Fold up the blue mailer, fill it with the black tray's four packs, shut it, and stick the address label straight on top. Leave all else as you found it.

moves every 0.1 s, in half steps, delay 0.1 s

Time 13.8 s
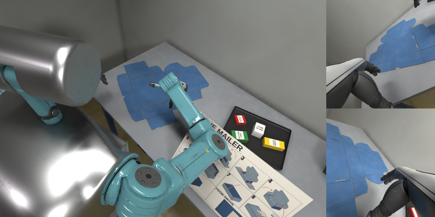C552 R518679407500600500556500583096t515488623i521606624m504606625e537643321 L416679421500600500444500417096t515512623i521394624m504394625e346664371

hold
E510505
E536518
E568535
E592548
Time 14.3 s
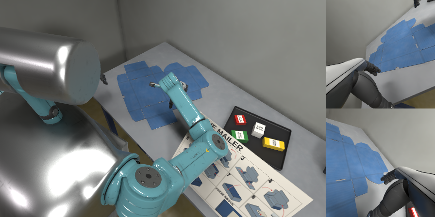C552 R517679407500600500556500583096t515488623i521606624m504606625e537643321 L416679421500600500444500417096t515512623i521394624m504394625e346664371

E598551
E583543
E552526
hold
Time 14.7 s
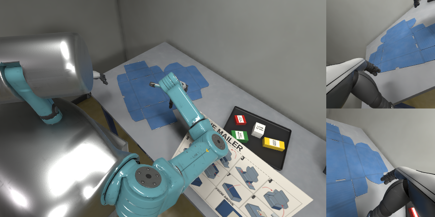C552 R517679407500600500556500583096t515488623i521606624m504606625e537643321 L416678421500600500444500417096t515512623i521394624m504394625e346664371

hold
hold
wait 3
E497500
E480496
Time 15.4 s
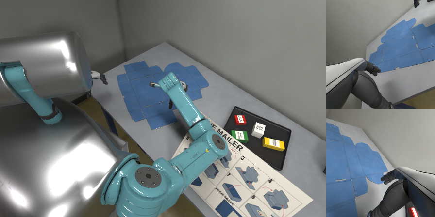C552 R518679407500600500556500583096t515488623i521606624m504606625e537643321 L416678421500600500444500417096t515512623i521394624m504394625e346664371

E450488
E416479
E389473
E375470
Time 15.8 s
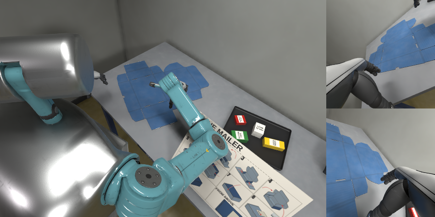C552 R518679407500600500556500583096t515488623i521606624m504606625e537643321 L416678421500600500444500417096t515512623i521394624m504394625e346664371

E377470
E395474
E427482
hold
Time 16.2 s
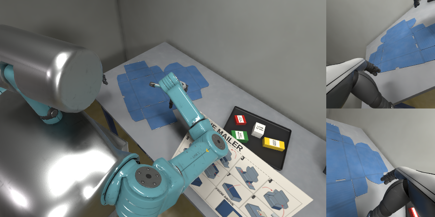C552 R518679407500600500556500583096t515488623i521606624m504606625e537643321 L416678421500600500444500417096t515512623i521394624m504394625e346664371

hold
hold
hold
hold
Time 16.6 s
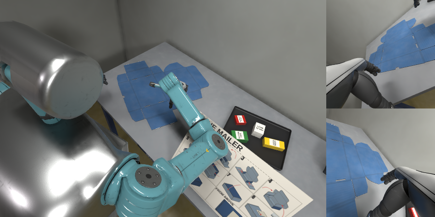C552 R518679407500600500556500583096t515488623i521606624m504606625e537643321 L416678421500600500444500417096t515512623i521394624m504394625e346664371

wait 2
B500502499
B501510496
B502520492
B502531488
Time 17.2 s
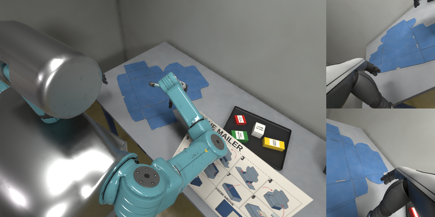C552 R517679407500600500557500582096t515488623i521606624m504606625e536643322 L416678423500600500443500418096t515512623i521394624m504394625e345664373

B503541485
B504549481
B505555478
B505560477
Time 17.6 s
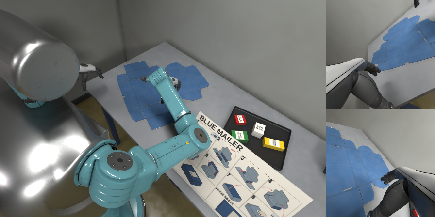C552 R507679415500600500561500579096t515488623i521606624m504606625e524643328 L407678436500600500439500421096t515512623i521394624m504394625e335664387

B506564475
B506566474
B506565474
B506563475
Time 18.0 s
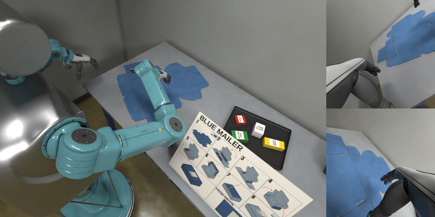C552 R494679427500600500567500575096t515488623i521606624m504606625e504643338 L396679455500600500433500425096t515512623i521394624m504394625e321664412

B506560477
B505556479
B504549481
B503541483
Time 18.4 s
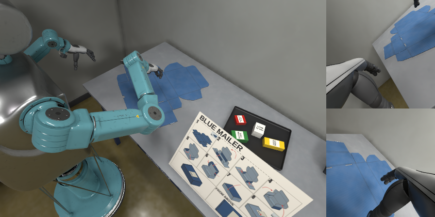C552 R483679439500600500572500570096t515488623i521606624m504606625e486643350 L387679474500600500428500430096t515512623i521394624m504394625e309664437

B503532487
B502522491
B501511496
hold
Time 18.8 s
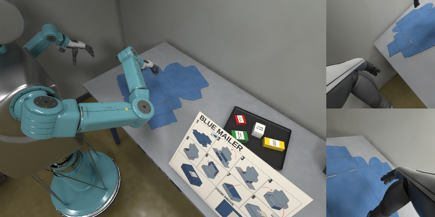C552 R478679445500600500574500567096t515488623i521606624m504606625e477643357 L383679484500600500426500433096t515512623i521394624m504394625e303664451

hold
hold
hold
hold
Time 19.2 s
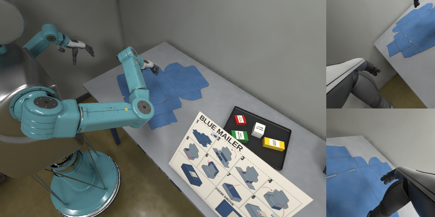C552 R478679445500600500574500567096t515488623i521606624m504606625e477643357 L384678483500600500426500433096t515512623i521394624m504394625e303664452

hold
hold
Lt517491502i501493497m500497500
Lt548461497i502480490m500484497
Lt559431479i504471482m500471491
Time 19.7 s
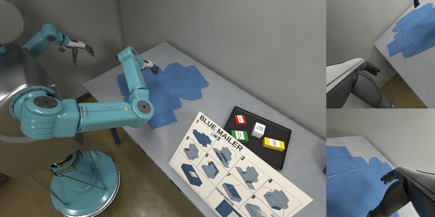C552 R478679445500600500574500567096t515488623i521606624m504606625e477643357 L383679484500600500426500433096t525508625i522392623m504392625e303664452

Lt538411459i505469476m500462482
Lt500420455m500470481
Lt481449470
Lt483478488i500497496
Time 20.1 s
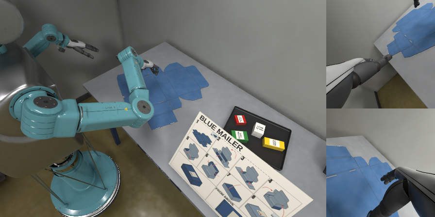C552 R478679445500600500574500567096t515488623i521606624m504606625e477643357 L383678484500600500426500433041t573412583i526360602m504351607e303664452

Lt490495499i501500500m500508507
Lt492505509i502509508m501548523
Lt488513514i503517514m501597504
Lt480518515i502520514m501599457
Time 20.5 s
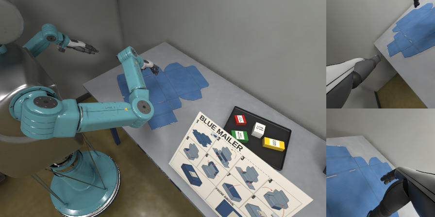C552 R478679445500600500574500567096t515488623i521606624m504606625e477643357 L383678484500600500426500433015t556402582i528366607m504378623e303664452

Lt477516510i501516510m501560439
Lt486509504i500509504m501516455
Lt493503500
Lt499503500i500501500m500500495
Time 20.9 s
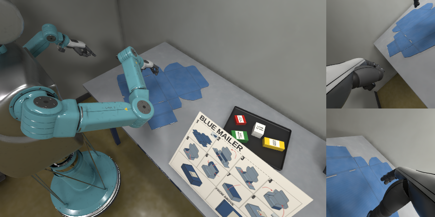C552 R478679445500600500574500567096t515488623i521606624m504606625e477643357 L383678484500600500426500433000t534419594i529388622m506460567e303664452

hold
Rt518509502i501507497m500503500 Li500500499
Rt548539497i502520490m500516497 Li501498498
Rt559569479i504529482m500529491
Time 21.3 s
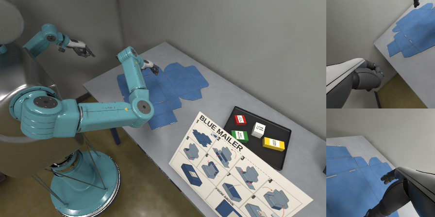C552 R478679445500600500574500567096t525492625i522608623m504608625e477643357 L383678484500600500426500433000t533422594i528393624m505460564e303664452

Rt538589459i505531476m500538481 Li501496498
Rt499580455m500530481
Rt481551470m500515488
Rt483522488i500503496m500505494
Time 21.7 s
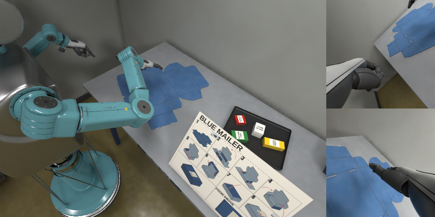C552 R478679445500600500574500567041t573588583i526639602m504649606e477643357 L383678484500600500426500433000t533422594i528394624m505460564e303664452

Rt489506499i501500500m500495505
Rt492495509i502491508m501447522
Rt488487515i503483514m501400501
Rt481481515i502480514m501401458
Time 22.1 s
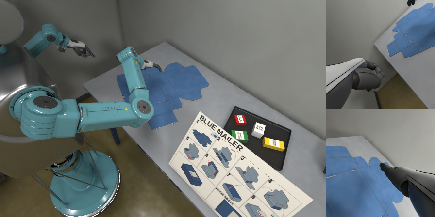C552 R478679445500600500574500567014t556598582i528634608m504620623e477643357 L383678484500600500426500433000t533422594i528394624m505460564e303664452

Rt479484509i501484510m501443442
Rt486491503i500490505
Rt494497499i500497501
Rt498497501i500498500m500500493
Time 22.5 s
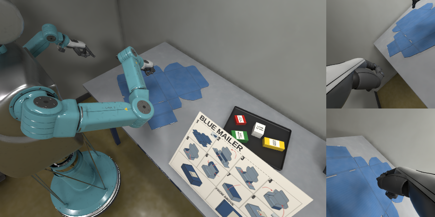C552 R478679445500600500574500567000t534581594i529611622m505540570e477643357 L383678484500600500426500433000t533422594i528394624m505460564e303664452

R503504494501502499500t499497501m500501495 L506502503
R522520463504508493500 L537512512504504496500
R543538431509514487500 L573524523505510491500
R554548414512518484500 L592530526507512490500
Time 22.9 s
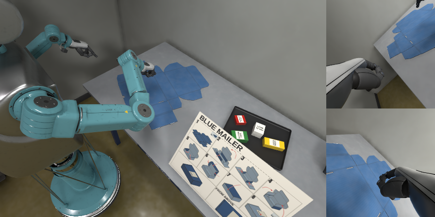C552 R481682440504600502577496564000t533578594i528607624m505540564e477645354 L389680485502600501425502434000t533422594i528394624m505460564e305664453

R554550414510518482500 L596530528508512488500
R552550415510520482500e505518411 L595530529508512488500
R552550415510520482500e503512413 L595532529506512487500
R554550414510518482500e497510417 L595532529508512485500
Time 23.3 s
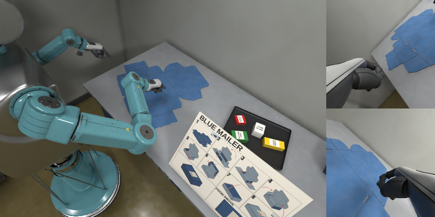C552 R493692422517598509583481552000t533578595i528607624m505541564e479650335 L409687492509599505420511442000t533422594i528394624m505460564e318668456

R554550414510518482500e492510420 L593530528509512487500
R554550414510520482500e486508426 L593530528508512488500
R548546420510518482500e487504437 L595532529506512487500
R530530449 L595532529508512485500
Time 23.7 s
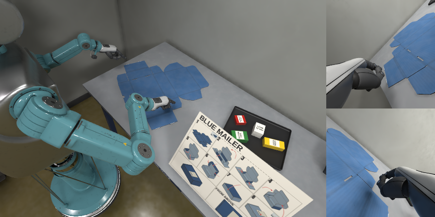C552 R505702404531594513586466538000t533578595i528607624m505541564e478652317 L429693498518598509416520450000t533422594i528394624m505460564e332670457

R512512481501504496500 L595532529509512487500
L595530529508512488500
L595532529508512488500
L595532529506512487500
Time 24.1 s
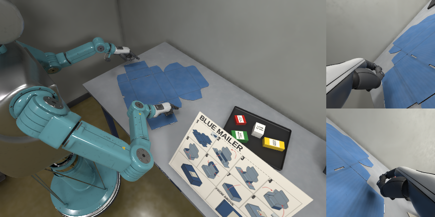C552 R508705400535593514586463535000t533578595i528607624m505541564e477652313 L449700504527595512414530458000t533422594i528394624m505460564e348668459

L588528528506512487500
L553516519505506491500
L520506507
hold
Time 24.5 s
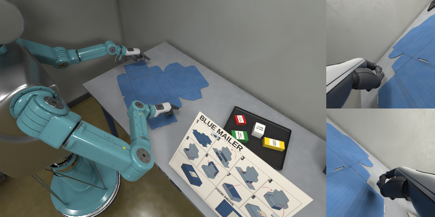C552 R508705400535593514586463535000t533578595i528607624m505541564e477653313 L464704509534593514414537465000t533422594i528394624m505460564e363661461

L500500500
hold
hold
R499532499 L497532500
R496562499 L496562499
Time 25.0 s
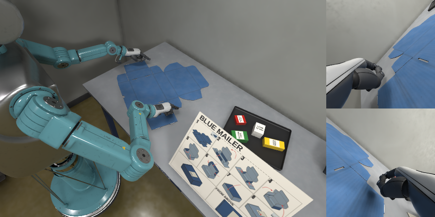C552 R508705400535593514586463535000t533578595i528607624m505541564e477653313 L464705509535593514414538465000t533422594i528394624m505460564e363661461

R493562499 L494562497
R496540499 L496540499
R497522497i501503498 L497520500i500497498
Ri501502498 Li500498498
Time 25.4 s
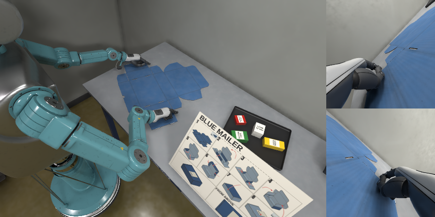C552 R507715399536592515586462534000t533579593i528609623m505541564e474657314 L463715509536592514415539465000t533422594i529391623m505460564e365661460

Ri501501498 Li500498498
Ri501501498 Li500498498
Rt500498503i501501498 Li500498497
R493510496t500497503i501501497 L491510495t500502502
R480504490497498503500t500497504 L474504487i500499497
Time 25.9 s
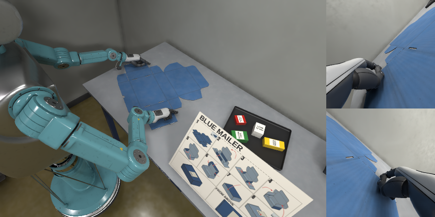C552 R507715399536592515586461534000t533580592i528610622m505541564e473657314 L463715509536592514415539465000t533421593i529389622m505460564e365661460

R469502483497496503500i501501496 L456500477500496503500i500500497
R468502482497494503500t500496505i500501497 L445500472500494503500t500503504i500500499
R472502483499492501500t500496505i500498501 L442502469500492503500t500503503i500503502
R475504483499490501500t500496504i500500502e503488479 L443502470500492500500i500502502
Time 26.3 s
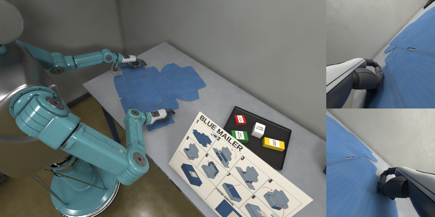C552 R502715397534593515585462536000t533579593i529612618m505541564e473657311 L455715505535593515415538463000t533421594i529389619m505460564e355668457

R475504480499490501500t500496504 L442504469500490500500i500503502
R475504480499492501500i499498502 L442504469500490503500i500502501
R474506482499492501500i499498501 L442504469500490503500
R475506483499490499500t500496503 L442504469499492501500i500502501
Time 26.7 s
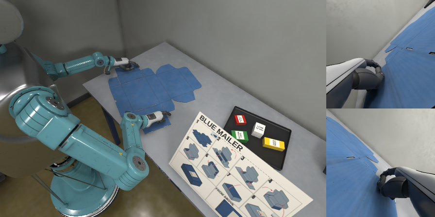C552 R497715393533593518583463542000t533578594i529611621m505541564e473655306 L444714498534592517418538458000t533422595i529389620m505460564e343675448

R475506483499490499500 L442504466499492501500i500502502
R474504482499492501500 L442504466500490503500
R472506483499492501500 L443504468500490503500
R474506484499490501500 L443504468500490503500
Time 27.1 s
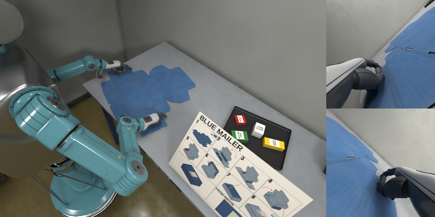C552 R492714390532593520580462547000t533578594i529610621m505541564e472654302 L432714491533593519420538453000t533423595i529388621m505460564e333679438

R474506484499490501500 L443504465499492501500
R472506483499492501500t500496504 L443504465499492501500t499500501i499503501
R472506483499492499500 L444504466501490501500
R474506484499490499500e501492487 L444504466501490501500i499504501
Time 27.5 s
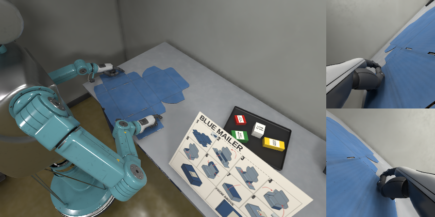C552 R487715387530593522577463552000t533578594i529610621m505541564e471652298 L421714484532593521423538448000t533423595i529388621m505460564e323680428

R474506484499490501500 L442504466500490503500i500503501
R474506484499492501500 L442504466500490503500t501500500i500504501e455490451
R471506484497492500500 L443504465499490501500e452484457
R471506484497490500500 L446504465499492501500i499504502e454482456
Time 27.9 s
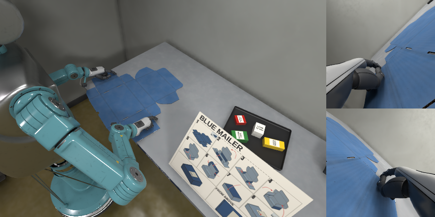C552 R482715385529593524573462556000t533578594i529610621m505541564e471651295 L409714477530592524427538443000t532422595i529389621m505460564e314679416

R471506484500490500500t500497505 L446504465499492501500e453478460
R471506484500490500500 L444504463500490503500t500500499e454476456
R477506487 L455504473500492503500e468480461
L477504487i500504501
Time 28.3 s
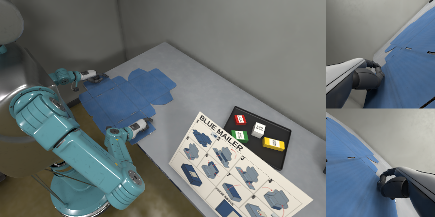C552 R476715382528592526569462561000t532578595i529610621m505541564e471649292 L398714470529592525431538439000t533422595i529388621m505460564e304675407

hold
hold
Rt501496503 Li499506502
L497502500t500500501
L497496500i499507502
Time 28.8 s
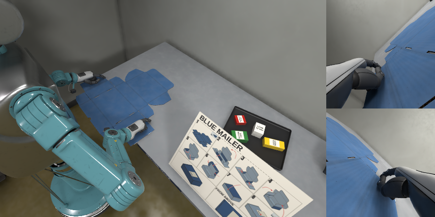C552 R475715381528593526569462562000t532578595i529610621m505541564e470649292 L395715468528592526432538438000t533422594i529388621m505460564e303673404

R499504499 L499490501
L510488509i499505502
L522492517i499504501
L523502516i500498500
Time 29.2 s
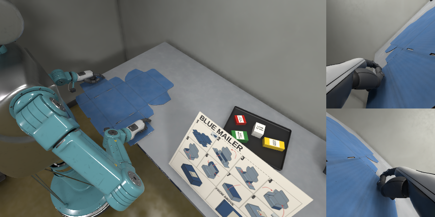C552 R475715381528593526569462562000t533578594i529610621m505541564e470649292 L396713468528593525432538438000t533422595i528395623m505460564e303674405

L515510511i501496499
Rt500496503 L501514501i501495498
L494510495e490496502
L488508489i500498499e483492501
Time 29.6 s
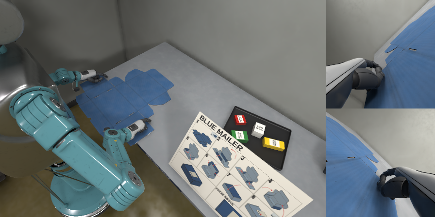C552 R475715381528593526569462562000t533578594i529610621m505541564e470649292 L399714471528593525431538438000t533422595i529392622m505460564e306676407

L487504488e482490500
L484504485i500500501e483490492
L485502487t500502501i500501501
Rt501496504 L490502491t500502502
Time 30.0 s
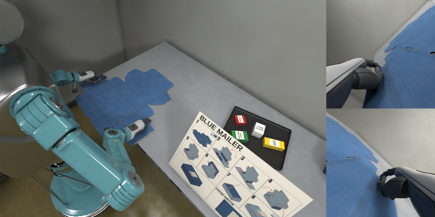C552 R475714381528593526569462562000t532578594i529610621m505541564e470649292 L396715468528593526432538438000t533420593i529388621m505460564e303674407

Lt500503502i500501500
hold
Li500502500
Lt500503503i500503501
Re491506495
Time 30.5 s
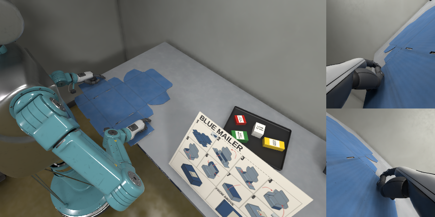C552 R475714381528593526569462562000t533578594i529610621m505541564e470649291 L395715467528593526432538438000t533421593i529389621m505460564e301673406

Rt500497505e472516483
Re458526475
Rt500497504e449530473 Lt500502503
Re445532474
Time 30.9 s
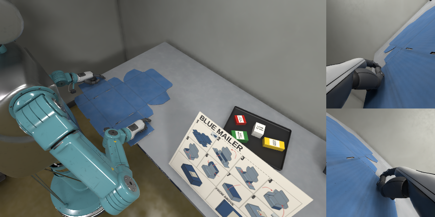C552 R474714381528593526569462562000t533578595i529610621m505541564e466652288 L395715467528593526432538438000t533422594i529390621m505460564e301673406

R500506500e441532476 Lt500502503
Rt500497503e432534479
Re427534482 Li500502501
Rt501497502e423534487
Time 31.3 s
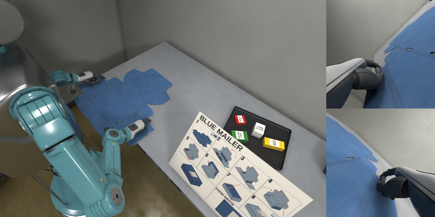C552 R474714381527593526569462562000t532578595i529610621m505541564e454658283 L395715467528593526432538438000t533422594i529390621m505460564e301673406

Re418536493
Re412534499
Re411532506
Re411530512
